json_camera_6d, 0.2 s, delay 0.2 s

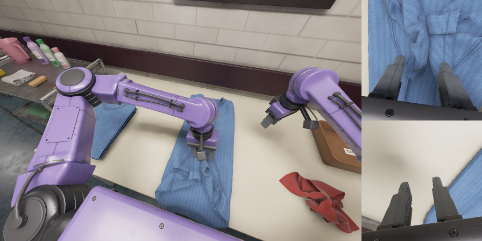R 361 8 527, 4 51 86, -92 35 -17, 32. L 86 130 489, 15 74 66, -94 -11 33, 50. Base. Head 17 52. Camera 554, 0 -62 -78
{"right": {"position": [0.361, 0.008, 0.527], "rotation": [0.385, 0.783, -0.488, -0.922, 0.349, -0.168], "gripper": 0.032}, "left": {"position": [0.086, 0.130, 0.489], "rotation": [-0.318, 0.667, -0.674, -0.936, -0.109, 0.334], "gripper": 0.050}, "base": [0.000, 0.000, 0.000], "head": [0.299, 0.899]}

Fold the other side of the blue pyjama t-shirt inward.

{"right": {"position": [0.361, 0.008, 0.527], "rotation": [0.385, 0.784, -0.487, -0.922, 0.348, -0.169], "gripper": 0.032}, "left": {"position": [0.107, 0.168, 0.503], "rotation": [-0.299, 0.702, -0.646, -0.953, -0.252, 0.167], "gripper": 0.050}, "base": [0.000, 0.000, 0.000], "head": [0.299, 0.899]}
